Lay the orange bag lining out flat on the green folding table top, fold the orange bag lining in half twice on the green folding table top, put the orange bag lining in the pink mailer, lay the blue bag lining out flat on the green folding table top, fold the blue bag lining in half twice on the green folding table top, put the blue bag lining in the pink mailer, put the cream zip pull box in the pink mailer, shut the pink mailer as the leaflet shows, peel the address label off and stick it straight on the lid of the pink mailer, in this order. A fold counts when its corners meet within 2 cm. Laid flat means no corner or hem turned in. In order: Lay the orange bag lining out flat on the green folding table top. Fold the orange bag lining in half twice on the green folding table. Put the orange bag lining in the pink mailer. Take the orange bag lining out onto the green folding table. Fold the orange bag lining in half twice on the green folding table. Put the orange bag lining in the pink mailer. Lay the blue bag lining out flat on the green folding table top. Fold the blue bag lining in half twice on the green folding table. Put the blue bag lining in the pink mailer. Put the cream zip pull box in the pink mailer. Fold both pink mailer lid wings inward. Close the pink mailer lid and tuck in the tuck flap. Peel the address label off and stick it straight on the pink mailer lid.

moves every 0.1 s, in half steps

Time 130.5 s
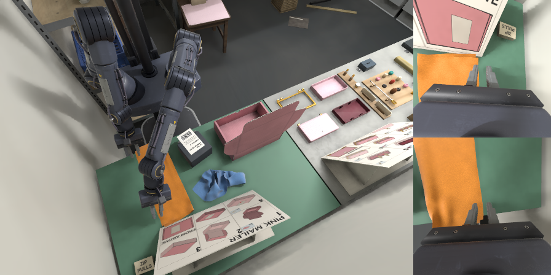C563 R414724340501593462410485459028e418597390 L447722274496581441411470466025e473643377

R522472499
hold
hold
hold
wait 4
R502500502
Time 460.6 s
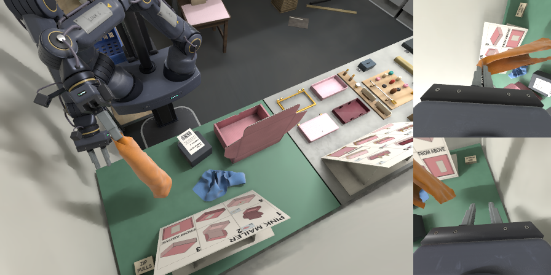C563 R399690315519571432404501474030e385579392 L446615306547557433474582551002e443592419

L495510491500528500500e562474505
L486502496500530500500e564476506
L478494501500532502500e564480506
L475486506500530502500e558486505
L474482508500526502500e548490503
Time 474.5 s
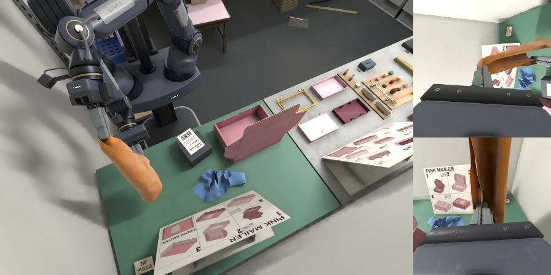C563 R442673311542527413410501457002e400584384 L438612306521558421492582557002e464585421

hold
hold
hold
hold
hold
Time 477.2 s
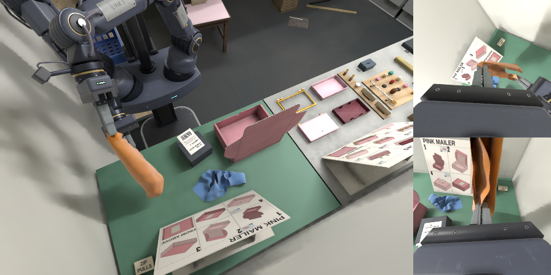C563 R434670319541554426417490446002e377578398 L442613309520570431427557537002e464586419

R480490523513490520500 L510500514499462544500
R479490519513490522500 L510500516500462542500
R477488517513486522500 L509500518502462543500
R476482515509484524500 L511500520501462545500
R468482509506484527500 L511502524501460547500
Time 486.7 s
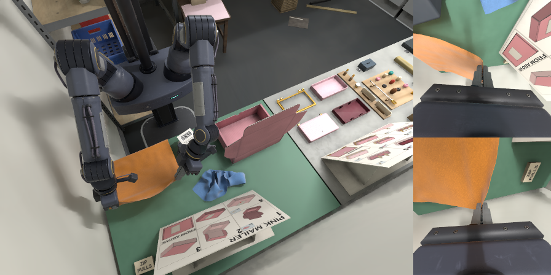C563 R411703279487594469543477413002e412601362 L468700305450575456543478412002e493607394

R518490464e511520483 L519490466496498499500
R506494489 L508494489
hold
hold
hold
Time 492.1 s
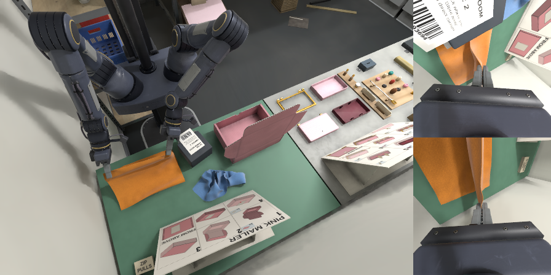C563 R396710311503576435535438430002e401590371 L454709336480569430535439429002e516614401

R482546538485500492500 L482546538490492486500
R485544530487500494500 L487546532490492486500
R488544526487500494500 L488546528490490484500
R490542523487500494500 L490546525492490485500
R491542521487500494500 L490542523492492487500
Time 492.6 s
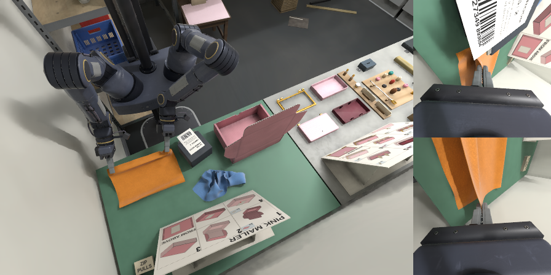C563 R392722319507567426531428437002e406607353 L450721344494564424532429437002e508628387

R494530515490500497500 L493530517494494489500
R497512508
hold
hold
L502500502
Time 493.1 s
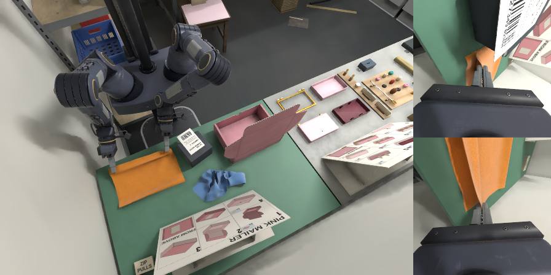C563 R392726321509564424529425440002e407615346 L449725346498563422530426440002e504633383

hold
hold
R497510506498500500500 L499510506
R495522509 L497520510498498498500
R495528509496500497500 L496526512
R495524507496500497515 L496520512498498498514
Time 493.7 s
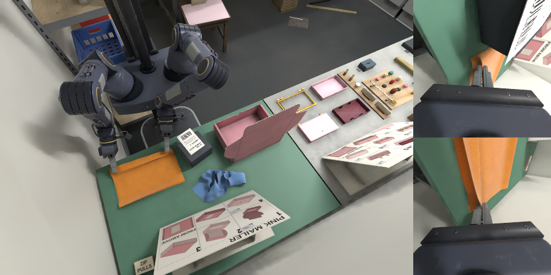C563 R391729322509563423529424441002e408622343 L448729347499562422530425440002e502637381

R497514508498500500510 L499510508498498498510
hold
R499498504 L500498502
R499504506 L498498502
L498496502
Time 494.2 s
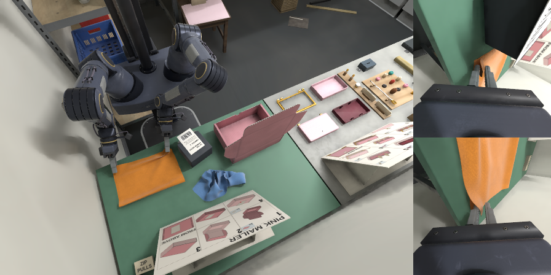C563 R391731322509562422529423442011e408625341 L448730348501562421529425441012e501639380

R499500506 L499494506
R493498517 L493494517
R488494528504500501500 L490494529502500500500
R484486536506500503500 L485486534506498501500
R487474532508500503500 L485476534510498501500
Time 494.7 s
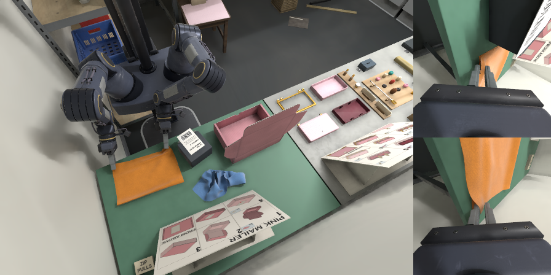C563 R388729327509564424529425440012e407624341 L446729353501563423530426440012e499638379

R498456516515500506500 L492456515516498502500
R510444500523504508488 L497444495524500504488
R522456485528516500500 L502456474527504498500
R530482474530528490500 L502482460528512488500e511446532
R536498465531536484500 L502500448529516482500e493466517
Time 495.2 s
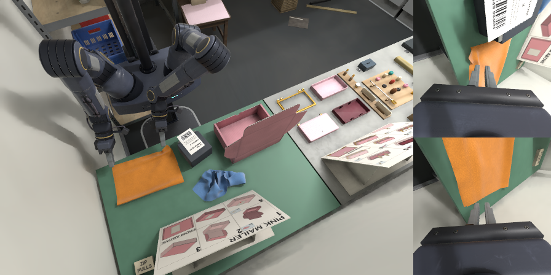C563 R391720326502578437522439424009e404598361 L445720350501577437526439425012e502622387

R538506465529538482500 L504508448527518480500e481476507
R540510466529542480500 L506510446525520480500
R537510467529540480500 L505508450525520480500
R537510467527540480500 L505508450525518480500
R537508467527540480500 L505510450526518478500
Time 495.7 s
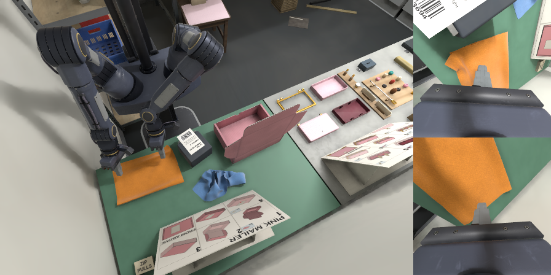C563 R401723316498591460483460410000e404595365 L446722335508590456503456410000e496619387

R537508469527536482500 L505510452523518479500
R535506471525532484500 L506508458523518481500
R522504485516520490500 L504504476514512488500
R509500497
L500498502
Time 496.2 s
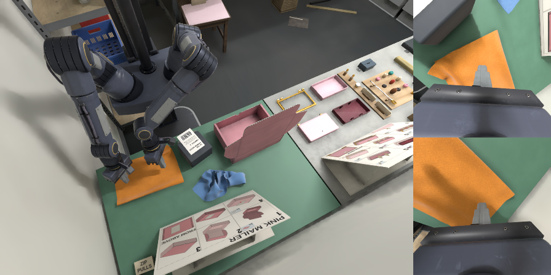C563 R408724310501597476459478411000e407598362 L447724327515594469487471405000e492625382

hold
R500498502500500500500
hold
R500500488 L506502489
R497506465 L511506465
R496512449 L514514448
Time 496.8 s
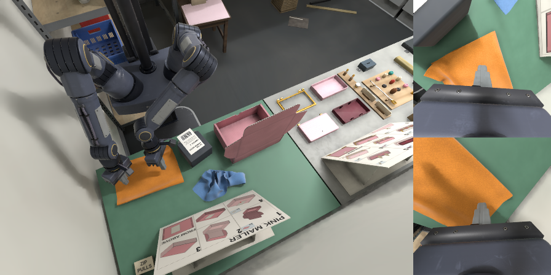C563 R408725307501597476459478411000e407600360 L448725324515594469487471405000e492627381

R496518449 L514520448
R497522463 L512524461500500500500
R501528482 L507526479
R503526490 L505524491
R506516489 L505516493
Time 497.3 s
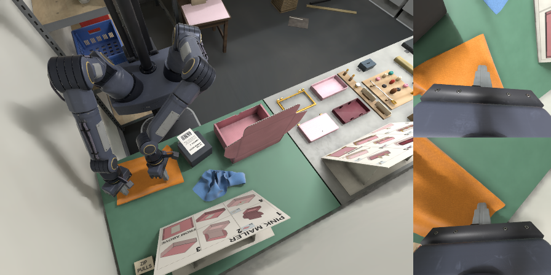C563 R408731298501597476459479411000e407607353 L451731314515594470488471405000e491635378

R508504487 L505504493
R510494487 L505496495
R505482493 L502484498
R502464498e507484517 L502468500
R499458518e506472527 L495464517
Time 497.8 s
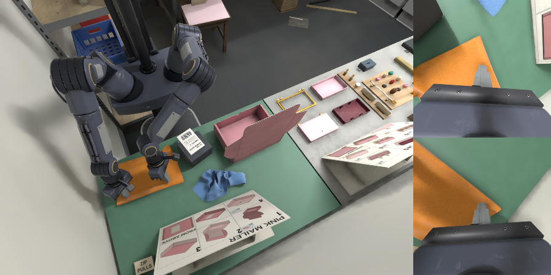C563 R409729295501597476459478411000e408607354 L451729313515594469488471405000e491635378

R497468546 L487470545
R494486568 L480484566
R493498574 L477492569
R496502556 L484498552
L492500527
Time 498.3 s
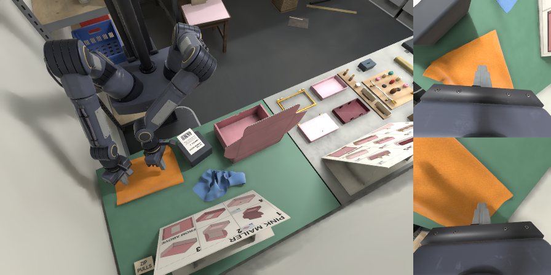C563 R408725309501597475459478411000e407599361 L447725326515594469487471405000e491626382

R501500508
hold
hold
hold
R500508502 L500508502
R500520502 L500520502
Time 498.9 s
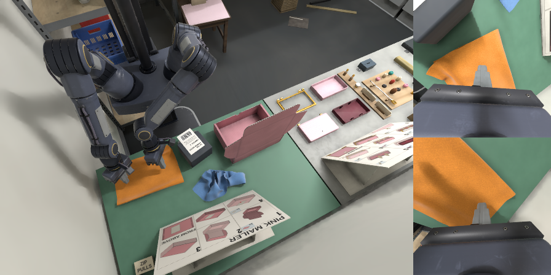C563 R408726310501597476459478411000e407599360 L447726327515594469487471405000e491627381

R500526502 L500526502
R502526502 L502526502
R502524502 L501524504
R502524500500498500500 L499524504500498502500
R504514486500486500500 L493514507497486508500
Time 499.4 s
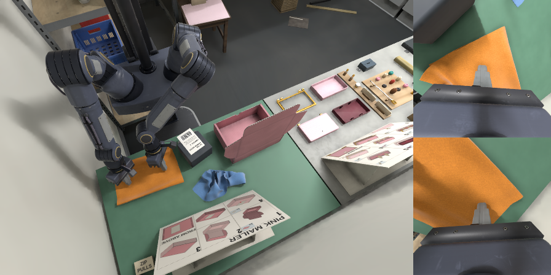C563 R408733310501597476460478411000e407604355 L447733327515594469488471405000e490630380

R508504475500470502500 L486506514492472513500
R511504465498462502500 L479506517491464517500
R513504468498460502500 L475506518491464517500
R515504470498458502500 L475504520491462519500
R518504472500458502500 L475504520491462519500
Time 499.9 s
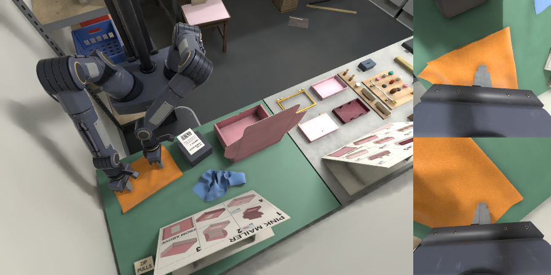C563 R411733302507597476489477403000e400606351 L442733330512593466520464409000e488629380

R522504475500458502500 L475504520493464519500
R523504479498460502500 L475504520493464519500
R525504484498458502500 L473504520493464521500
R528504488498458502500 L473504520493462521500e496506497
R532504491498458502500e492516487 L471504520494462523500
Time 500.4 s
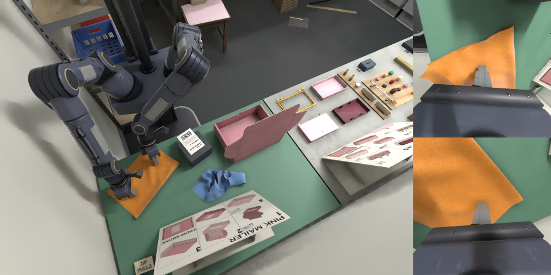C563 R416733297513597479525476406000e395609347 L436733334508592462554464424000e486628380

R533504495498458502500e494514487 L471504520494464523500
R533504499498458502500e492514487 L473504520496464524500
R534504503498460500500e490514488 L473504520496464524500
R535504507498458500500 L473504518496464524500
R537504512498458502500 L471504516496464524500
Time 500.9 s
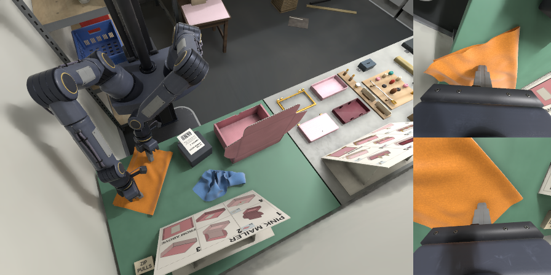C563 R425733296519597483557475422000e393612345 L429733338502591459581475448000e485629379

R538504516498458502500 L473506516498464524500
R539504520500458502500 L475506516498464524500
R539504524500458500500 L476506515498464524500
R539504526498460500500 L476506515500464524500
R538504528498460500500 L478506515500466524500
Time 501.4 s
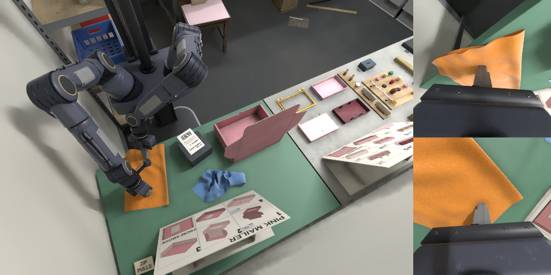C563 R434733300523597488582475448000e392613344 L423733340497590457597492477000e484631378

R536504530498462502500 L482506513501468522500
R523504522500476500500 L488504510502480514500
hold
L497504504
hold
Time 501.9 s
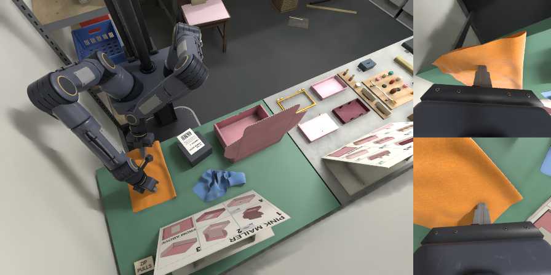C563 R439733303524597491589474463000e392614343 L420733342494590457600503492000e484632378

R501500504 L499500504
R499478506 L499480504
R497456508500500500540 L499458506498502498540
R479446521496510499540 L504452515496512489540
R460456538494520499540 L509462524491526478540
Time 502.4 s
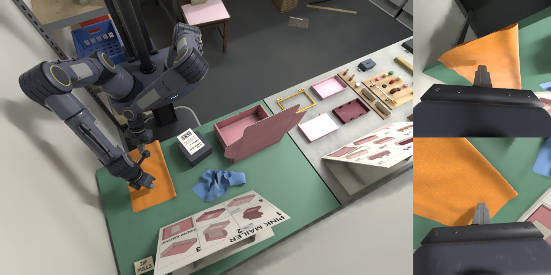C563 R436725306524596489588474460000e390608347 L421726344496589455599498486000e485627380

R446470549492526499540 L514478528490534470540
R442478552492528499540 L514488528489538466540
R437482555492530501535 L516492531489538464540
R439484554492530501500 L514492530489538466528
R439484556490530499500 L514492530489538466500
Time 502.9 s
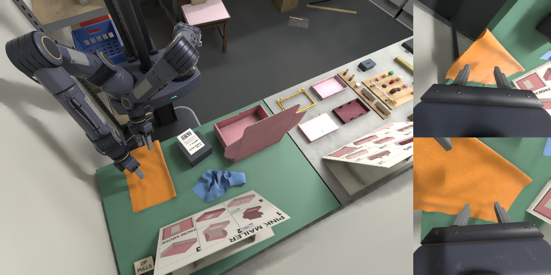C563 R420720319520595476574469441056e388595360 L424723351505584447583467456056e477619383

R439486556490530499500 L513494532489538466504e471484508
R439494557488530498500 L513498532488540472500e479488507
R443504558488528496500 L512504528489538480500e491496503
R449518559487528494500e513504496 L511512524490538488500e507504497
R453528558485528494500e515522470 L509518522492536497500
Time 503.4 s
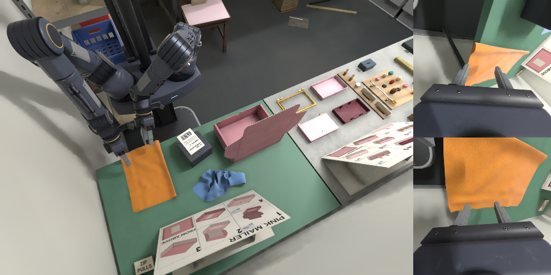C563 R405721333516591461555459428056e390590367 L427724357500578437556447436060e473617384

R455534558485526494500 L509524522495536503500
R457536560483524493500 L509526522495536505500
R464532553485522494500 L507522521495532505500
R469528548487520494500 L505518519497528506500
R482516528 L502510512497516504500
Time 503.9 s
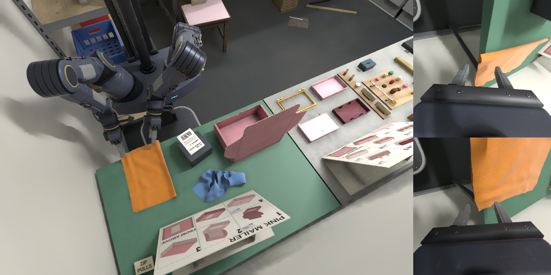C563 R395730347512584447538447424056e395607350 L428730362479575437538447424060e483623382

hold
R500500502498500500500
hold
hold
hold
hold
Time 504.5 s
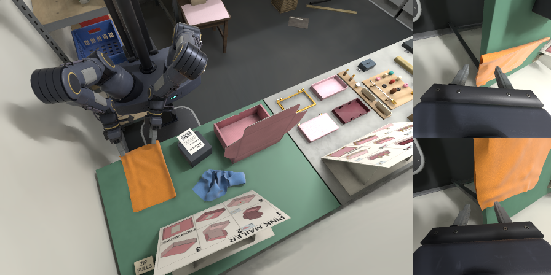C563 R395730347512584447537446424056e396610347 L428730362479574437538447424060e484624381

L509486479507494493460
L521474457515488484460
R500498502 L528464433519484479460
L532466424522482477460
L536480410519484479460
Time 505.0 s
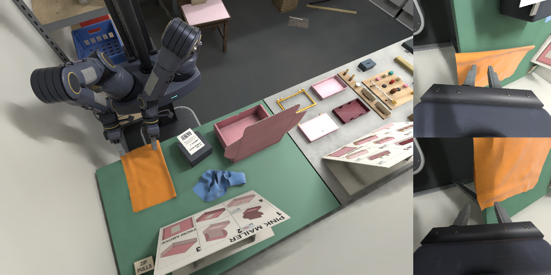C563 R395730347512584447537446424056e396610347 L434724347498585447539452422020e478609390

L538496407517486480500e476502498
L539508415517488484500
L535512428514490486500
L523518455508494489500
L511526479
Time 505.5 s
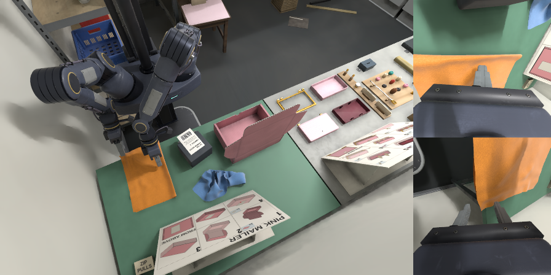C563 R395730347512584447537446424056e396610347 L442727329513590458540456420000e475614386

L505530495500500498500
L504526499
L508516503
L513506508
L517500511
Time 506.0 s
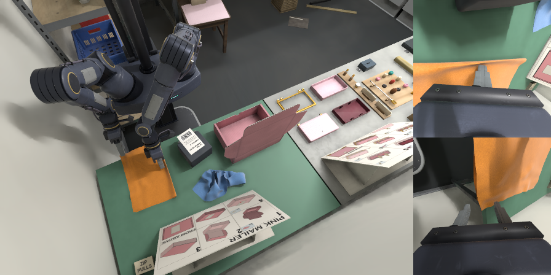C563 R395730347512584447537446424056e396610347 L444732329513590458540456419000e474618384

L517498511
L515498508
L515498508
hold
hold
